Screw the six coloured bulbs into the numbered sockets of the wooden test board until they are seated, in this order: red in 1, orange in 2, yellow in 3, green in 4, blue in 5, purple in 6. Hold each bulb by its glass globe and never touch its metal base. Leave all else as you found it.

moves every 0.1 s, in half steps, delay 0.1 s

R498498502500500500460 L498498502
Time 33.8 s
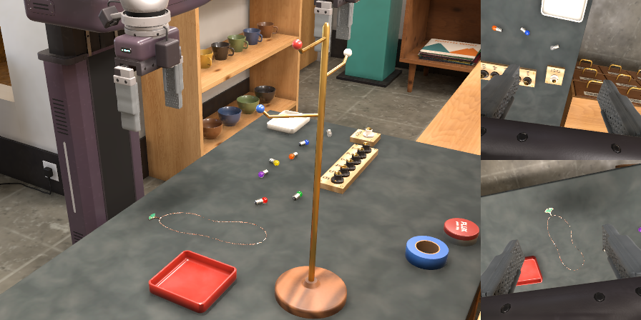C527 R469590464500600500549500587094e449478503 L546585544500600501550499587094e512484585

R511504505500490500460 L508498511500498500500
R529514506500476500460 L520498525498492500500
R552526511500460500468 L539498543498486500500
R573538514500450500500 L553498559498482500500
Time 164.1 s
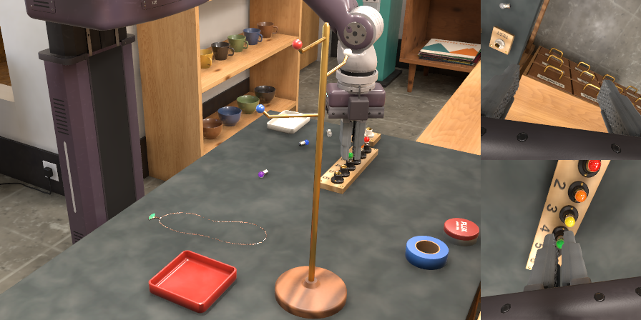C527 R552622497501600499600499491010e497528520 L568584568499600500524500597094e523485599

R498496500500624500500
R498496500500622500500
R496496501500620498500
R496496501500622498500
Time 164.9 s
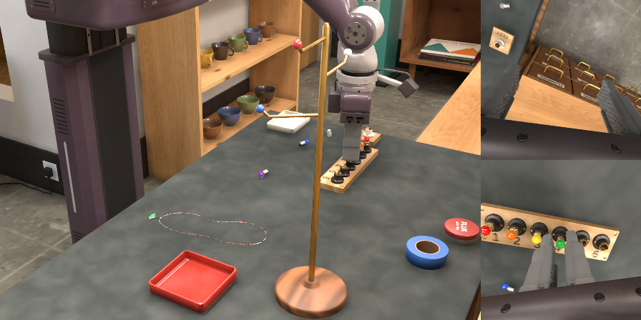C527 R552622496501600500483500401015e497528520 L568584568499600500524500597094e523484599

hold
R498496502500472502500
R498490500500424502500
R498488500498390500500
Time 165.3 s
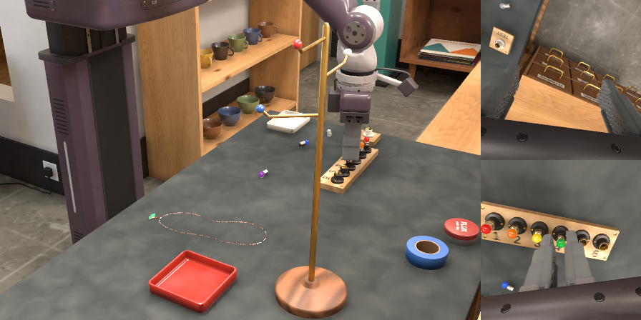C527 R552622497501600500495500400015e497528520 L568584568499600500524500597094e523485599

R496488501498380500500
R496492503500378500500
R498496502500378500500e504496497 Le502506498
R498498500500378500500
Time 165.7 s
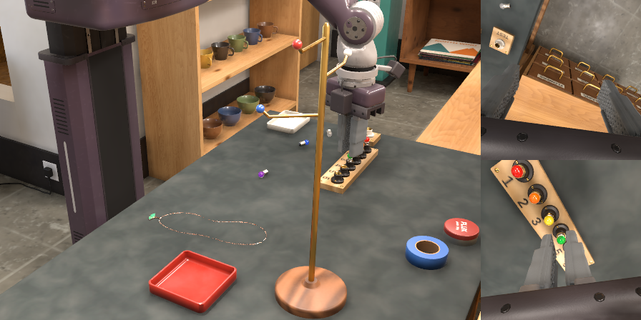C527 R552620497501600500574499433015e497526520 L568584568499600500524500597094e523485599

R496498501500378500500
R496498501500378500500
R498498502498378500500
R498498502498380500500
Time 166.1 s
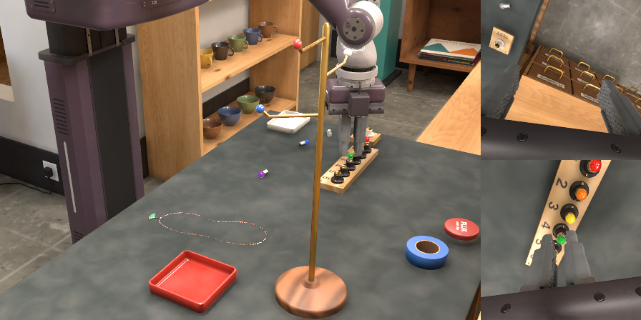C527 R552620497501600500596499527015e497525520 L568584568499600500524500597094e523485599

R498496500498378500500
R498496500498378502500
R498498500498378502500
R498498502500378500500
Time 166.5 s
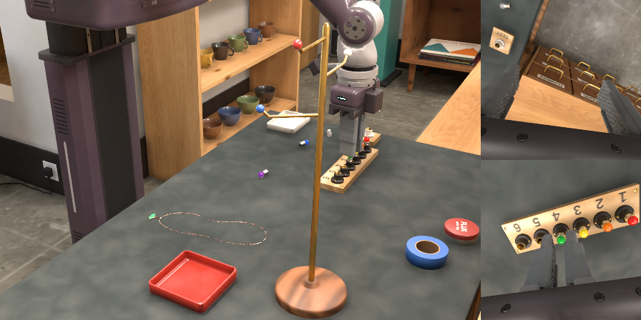C527 R552620497501600499549500587015e497525520 L568584568499600500524500597094e523485599

R496498501500378500500
R496498501498378500500
R498498502498378500500
R498498502498378500500
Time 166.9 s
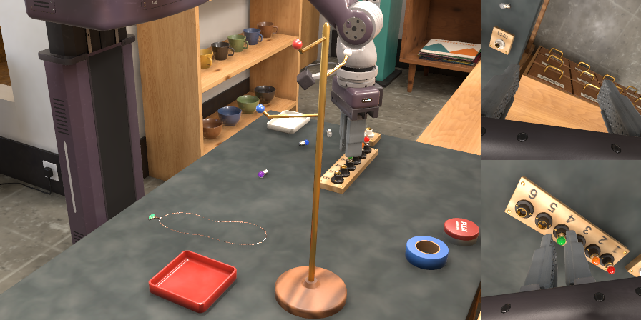C527 R552620497501600500453501588015e497525520 L568584568499600500524500597094e523485599

R498498500498378500500
R498498500500378502500
R498498500500378502500
R496500501498378500500
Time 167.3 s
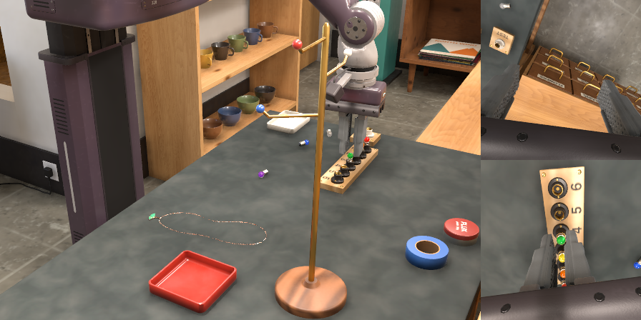C527 R552620497500600500404500528015e497526520 L568584568499600500524500597094e523485599

R496502503498380498500
R498506502500380500500
R498508500500378500500
R498506500500404500500
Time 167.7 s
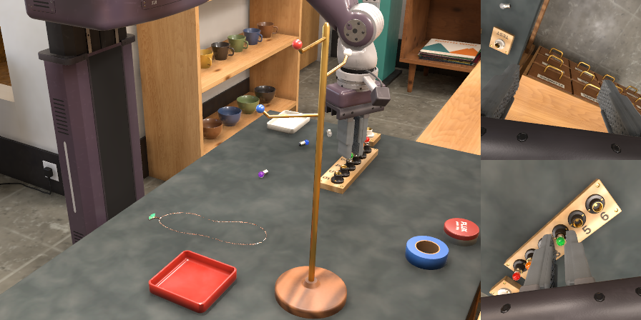C527 R552622497500600500418500443015e497527520 L568584568499600500524500597094e523485599

R498502500500452500500
hold
R498498502500500498500
hold
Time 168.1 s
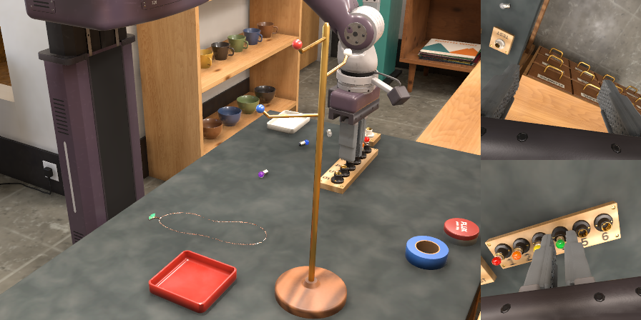C527 R552622496501600500440500420015e497528520 L568584568499600500524500597094e523485599

hold
hold
R496498501500500500497
R496498501500500500496
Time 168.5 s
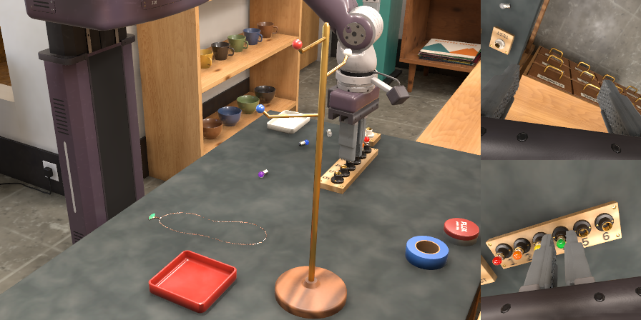C527 R552622497501600500440501420014e497528520 L568584568499600500524500597094e523485599

R498498500500500500497
hold
hold
hold
R498498500500526500500
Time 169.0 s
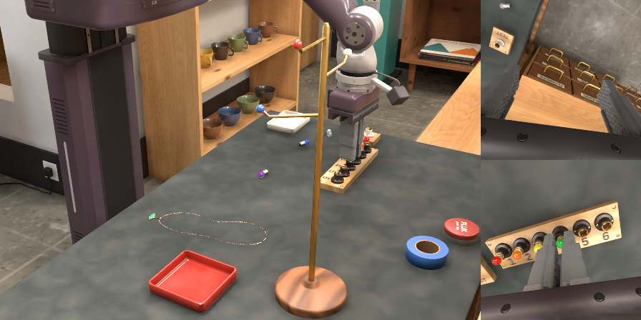C527 R552622497501600500440501420010e497528520 L568584568499600500524500597094e523485599

R498498500500574500500
R498498500500610500500
R498498500500622500500
R498498500500622500500
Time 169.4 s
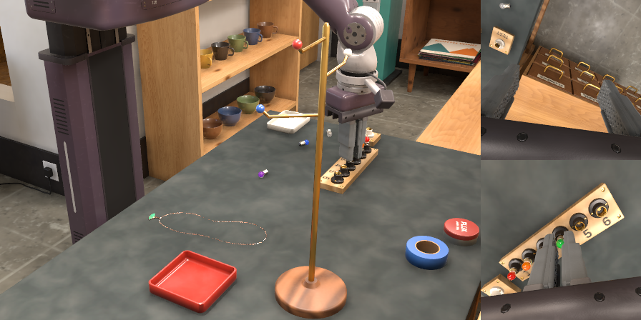C527 R552623497501600500406501465010e497528520 L568584568499600500524500597094e523485599

R498498500500622498500
R498498500500620498500
R498498500500622500500
R496498501502622500500
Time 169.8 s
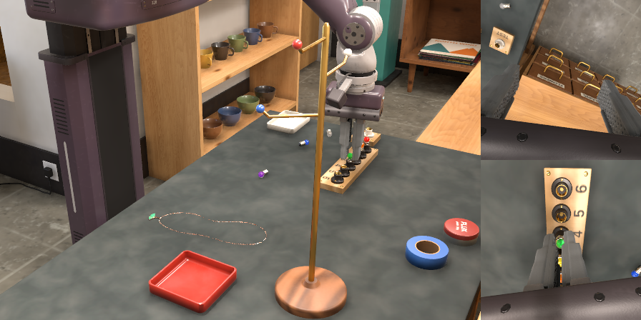C527 R552623497501600499409501541010e497528520 L568584568499600500524500597094e523485599

R496498501502622500500
R496498501500622500500
R496498501500622500500
R496498501502622500500
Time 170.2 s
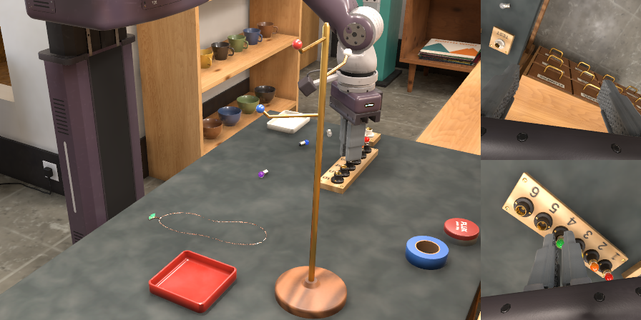C527 R552623497501600499475501597010e497528520 L568584568499600500524500597094e523485599

R496498501502620500500
R496498501500622500500
R496498501500622498500
R496498501502622498500
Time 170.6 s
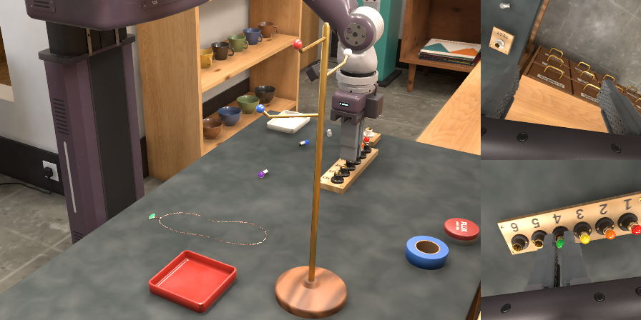C527 R552623497501600499569500572010e497528520 L568584568499600500524500597094e523485599

R496498503502622500500
R498498502502622500500
R498498502500622500500
R498498500500622498500
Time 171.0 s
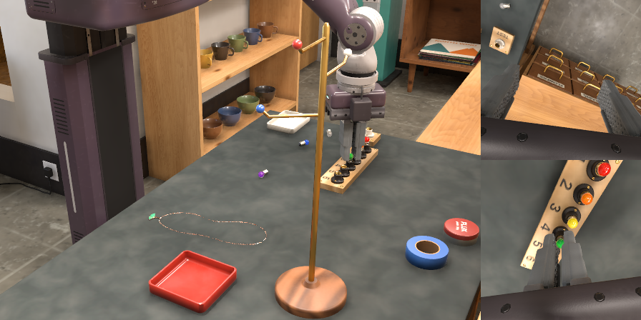C527 R552623497501600500600499491010e497529520 L568584568499600500524500597094e523485599

R498498500500622498500
R496498501502622498500
R498498502502622500500
R498498502502622500500
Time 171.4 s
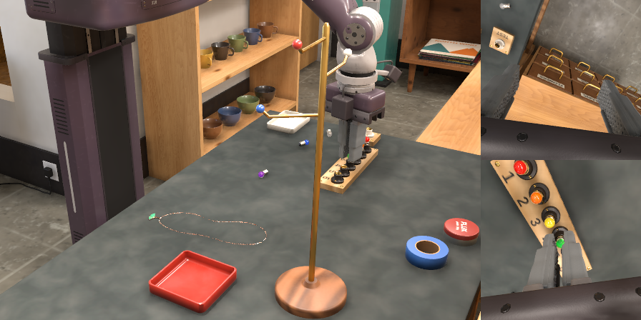C527 R552623496501600500555499417010e497529520 L568584568499600500524500597094e523485599

R498498502500622500500
R498498500500594500505
R498498500500546500500
hold
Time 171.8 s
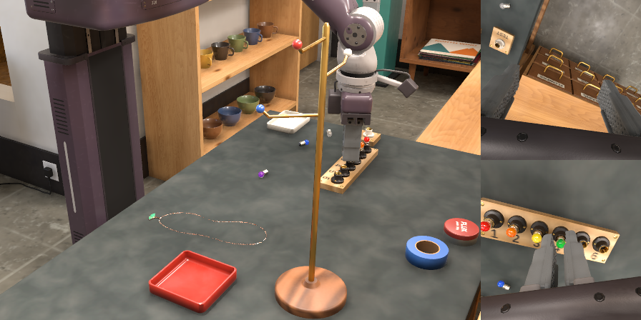C527 R552623497501600500487500401015e497529520 L568584568499600500524500597094e523485599

hold
R498496502500500498500
hold
hold
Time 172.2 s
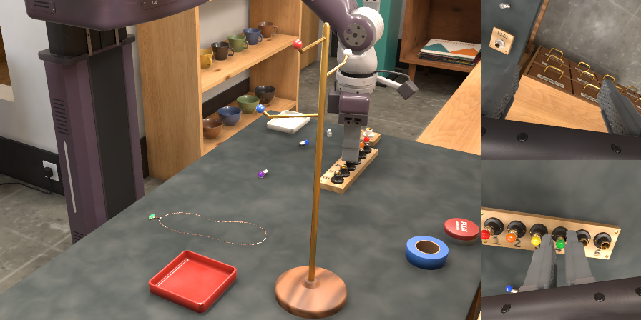C527 R552623497501600500482500402015e497529520 L568584568499600500524500597094e523485599

R496498501
hold
R495490505498496500500
R492472513498488500500
R489464522500462500500
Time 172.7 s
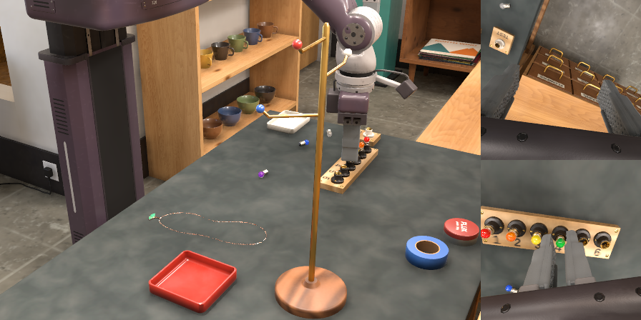C527 R552622497501600500482500402015e497527520 L568584568499600500524500597094e523485599

R488470526500426502500
R486480528500402502507
R486484530500394502500
R484488531500394502500e504468512 Le502506498
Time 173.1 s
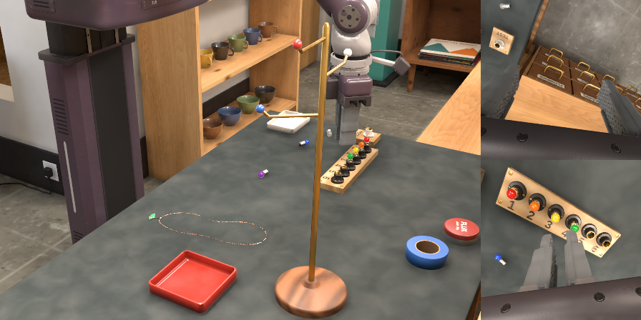C527 R550616502501600499529499404023e496518523 L568584568499600500524500597094e523485599

R484490531500394500500e504472512
R482492533500392500500e499490506 Le504498497
R483496535500392502500e498484516 Le506500497
R483496535500394502500
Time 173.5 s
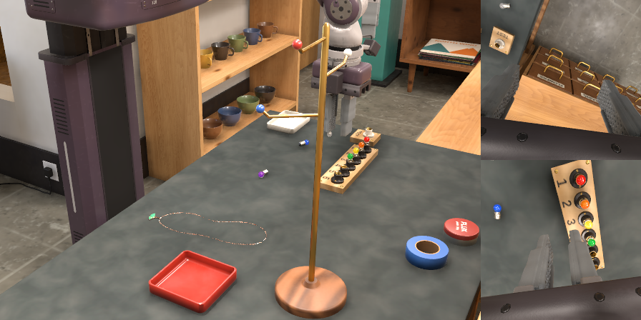C527 R546615508501600500589499454022e496512526 L568584568499600500524500597094e523485599

R481502537500394502500
R483502535500392500500
R484502533500394500500
R484506533500394502500
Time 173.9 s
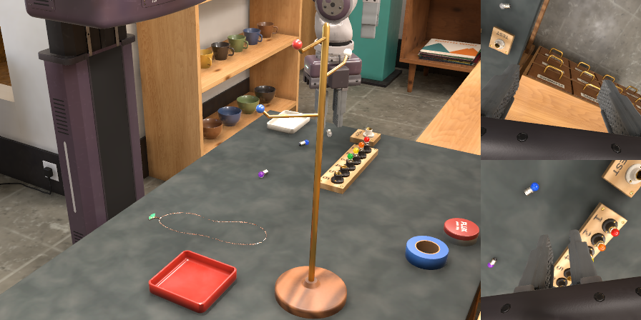C527 R543615516501600499595499531022e496508530 L568584568499600500524500597094e523485599

R484508533500392502500
R484512531500392502500
R486512528500392500500
R486516526500392500500
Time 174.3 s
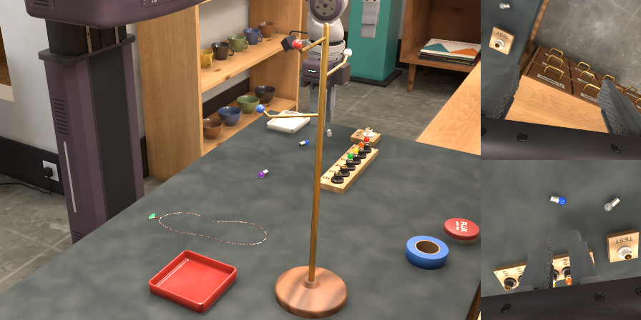C527 R541617522500600500546500589022e496507533 L568584568499600500524500597094e523485599

R487518524500394500500
R489522522500402502500
R490526518500420502500
R494528511500446500500
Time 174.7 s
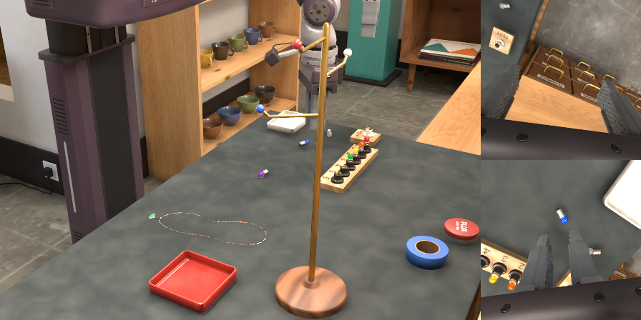C527 R538621527500600500471500596022e497508536 L568584568499600500524500597094e523485599

R495526507500472500500
R495518505
hold
R498500500
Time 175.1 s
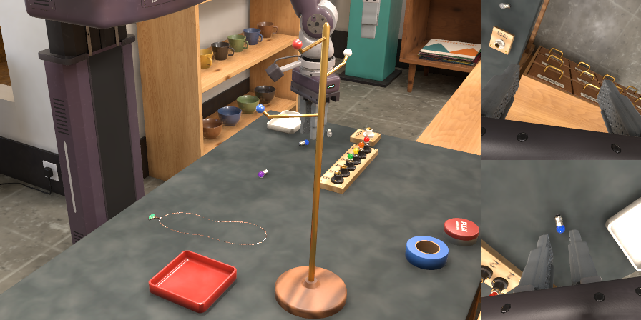C527 R537627529499600500447500585022e498512537 L568584568499600500524500597094e523485599

hold
hold
hold
R498504502500498498495 Le496510503
R496510503
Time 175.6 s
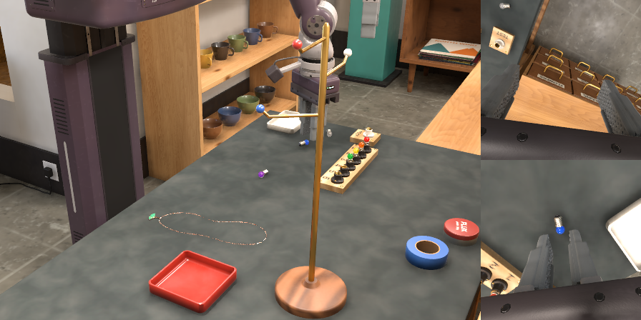C527 R537627529500600500447500585022e498513537 L568584568499600500524500597094e523485599

R496514503500498500500
R500510502500498500500
R498510500
R498506500
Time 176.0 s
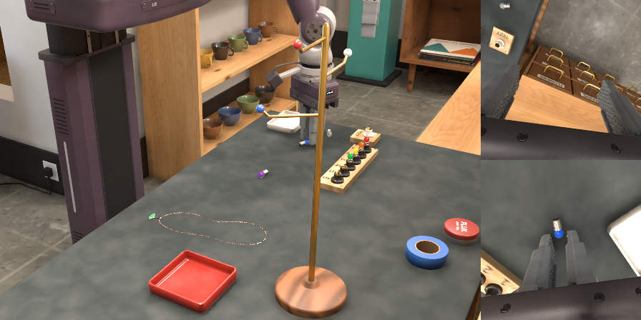C527 R537631529500600500446500584017e498516537 L568584568499600500524500597094e522486600

R498502500
hold
hold
R498498500500500500497
R498498500500500500496
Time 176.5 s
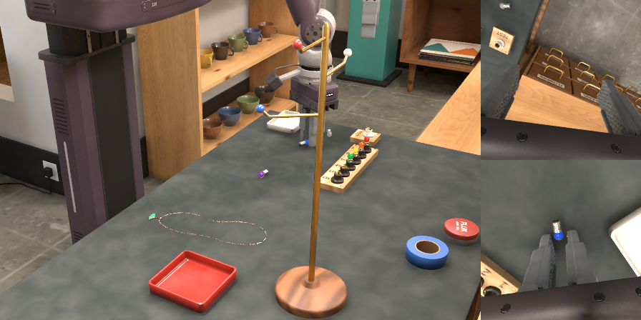C527 R537631529500600500446500584014e499516537 L568584568499600500524500597094e522486600

hold
R498498500500500500497
hold
R498498500500500500497
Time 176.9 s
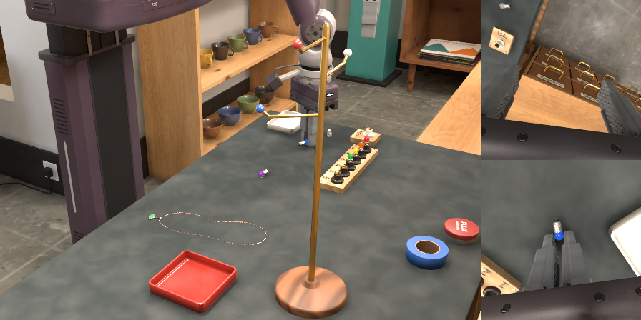C527 R537631529500600500446500584010e499516537 L568584568499600500524500597094e522486600

hold
hold
R499488496500502500500
R504470487500506500500
R514454468500526498500
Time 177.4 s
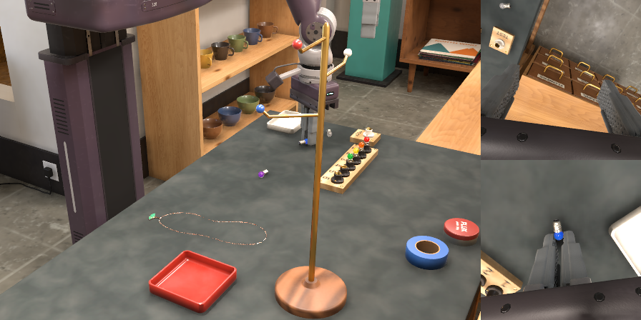C527 R538628528500600500447500585010e498514536 L568584568499600500524500597094e522486600

R522450440500554500500
R531454419500572500500
R535462408500576500500
R537472406500572500500
